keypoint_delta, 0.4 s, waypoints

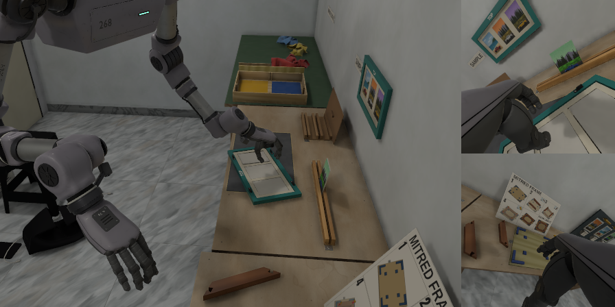R -201 577 529, 0 100 0, 86 0 -52, 96, tips 15 -12 123, 26 105 124, 5 106 125, -16 106 122, -40 102 103. L 148 780 1230, 18 98 5, -95 19 -26, 43, tips 15 -18 124, 23 -77 125, 5 -77 125, -11 -40 66, -27 -37 60. Base. Camera 849, 0 53 85, 100 0 0

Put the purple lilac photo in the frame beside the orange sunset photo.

R500500500500500500500500500t500500500 L510527548502500501510496503t500500500i500500500m500500500r500500500l500500500 B500500500
